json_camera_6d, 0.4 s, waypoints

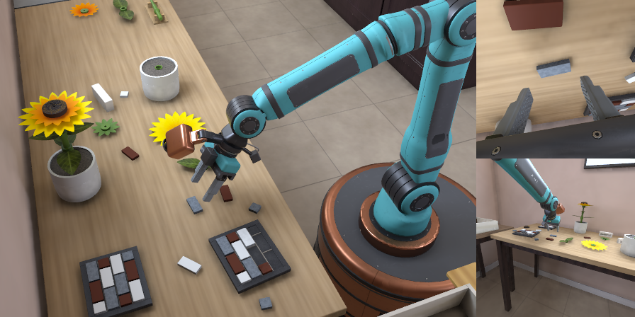R -92 74 1307, -49 78 39, 45 62 -65, 64. Camera 1017, 0 -72 -69
{"arm": {"position": [-0.092, 0.074, 1.307], "rotation": [0.746, 0.144, 0.650, 0.447, 0.615, -0.649], "gripper": 0.064}}

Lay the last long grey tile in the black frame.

{"arm": {"position": [-0.115, 0.109, 1.325], "rotation": [0.745, 0.144, 0.651, 0.446, 0.618, -0.648], "gripper": 0.064}}
